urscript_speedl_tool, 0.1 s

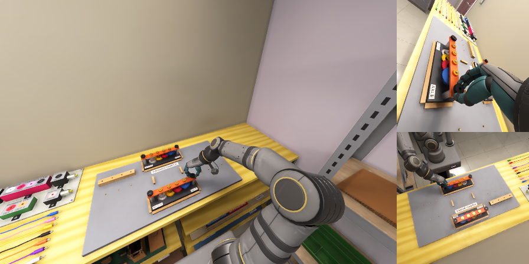R -27 527 418, -4 100 1, -99 -4 16, 17, tips 11 24 104, 20 54 105, 6 53 105. Base. Camera 625, 0 55 83, 100 0 0

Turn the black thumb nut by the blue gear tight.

speedl(in_tool([-0.003, -0.003, 0.004, 0.02, -0.08, 1.89]), a=5)
rq_move(248)
set_thumb([0.000, 0.000, 0.000])
set_index([0.000, 0.000, 0.000])
set_middle([0.000, 0.000, 0.000])
set_base([0.000, 0.000, 0.00])
